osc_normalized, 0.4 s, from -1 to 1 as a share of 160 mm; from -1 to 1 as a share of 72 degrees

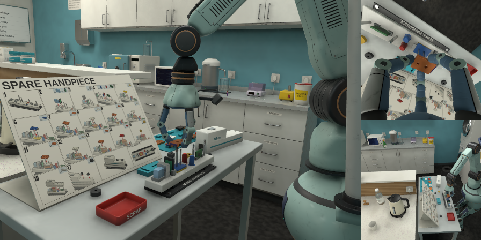R 317 196 112, 0 1 -100, 0 100 1, 31, tips 0 -23 146, 21 12 146, -20 11 146. Base. Camera -75 800 327, 53 -82 -22, -83 -55 4

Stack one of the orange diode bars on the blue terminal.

[-0.001, 0.002, -0.024, -0.005, -0.006, 0.000, 0.77, 0.000, 0.000, 0.000, 0.000, 0.000, 0.000, 0.000, 0.000, 0.000, 0.000, 0.000, 0.000]
